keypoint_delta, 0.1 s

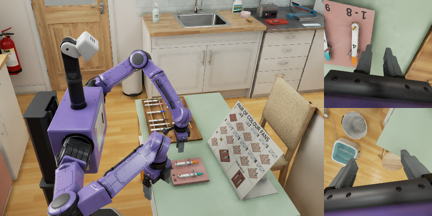R -8 858 739, 0 100 0, 66 0 75, 94. L 103 1029 1148, 0 100 0, -18 0 98, 28. Base. Camera 1910, 1 56 83, 100 -1 0

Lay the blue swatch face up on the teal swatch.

R500500500500500501500500501 L480502558498499501498499501 B500500500
